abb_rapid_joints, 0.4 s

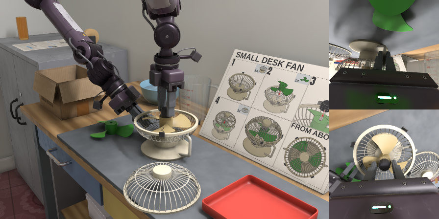R joints 92 8 -111 71 -71 9 -29, 534 -27 137, 0 0 -100, 4 -100 0, 39. L joints 74 45 -120 101 -3 -18 82, 514 70 62, 50 -50 -71, 70 71 -1, 8. Torso joints 770. Base. Camera 141 -818 483, 41 84 -36, 90 -44 0
T_ROB_R: MoveAbsJ [91.8,8.3,-111.1,70.7,-70.6,8.5,-28.7], vmax, fine, tool0;
T_ROB_R: g_MoveTo 39.4;
T_ROB_L: MoveAbsJ [73.8,45.2,-120.3,101.3,-2.7,-18.3,82.0], vmax, fine, tool0;
T_ROB_L: g_MoveTo 7.7;
Set_torso [769.6];
Set_base [0.0,0.0,0.0];

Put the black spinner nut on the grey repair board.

T_ROB_R: MoveAbsJ [91.9,8.5,-110.5,71.1,-71.2,8.3,26.5], vmax, fine, tool0;
T_ROB_L: MoveAbsJ [74.2,45.3,-120.2,101.9,-3.0,-19.0,81.9], vmax, fine, tool0;
T_ROB_L: g_MoveTo 0.0;
Set_torso [766.1];
Set_base [0.1,0.0,0.0];
